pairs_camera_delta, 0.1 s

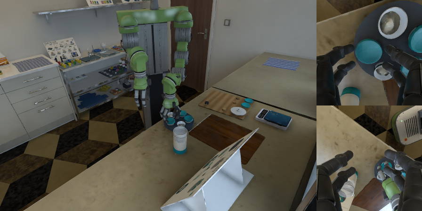R -84 -24 1021, 5 84 54, 16 -54 82, 57, tips 18 -37 146, 18 36 147, -18 36 147, -18 -36 147. L 78 77 1165, 5 84 54, 88 -29 38, 55, tips 19 36 146, 18 -35 146, -18 -35 146, -18 35 146. Base. Camera 759, -5 -84 -54

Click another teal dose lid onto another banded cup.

R: position x=+0 y=+0 z=+0 rotation rx=+0.0 ry=+0.0 rz=+0.1 grip=+1 thumb thumb_x=+0 thumb_y=+0 thumb_z=+0 index index_x=+0 index_y=+0 index_z=+0 middle middle_x=+0 middle_y=+0 middle_z=+0 ring ring_x=+0 ring_y=+0 ring_z=+0 | L: position x=+19 y=-35 z=-16 rotation rx=-0.2 ry=-3.6 rz=-2.3 grip=+3 thumb thumb_x=+0 thumb_y=+2 thumb_z=+0 index index_x=+0 index_y=-2 index_z=+0 middle middle_x=+0 middle_y=-2 middle_z=+0 ring ring_x=+0 ring_y=+2 ring_z=+0 | base forward=+0 left=+0 turn_left=+0.0
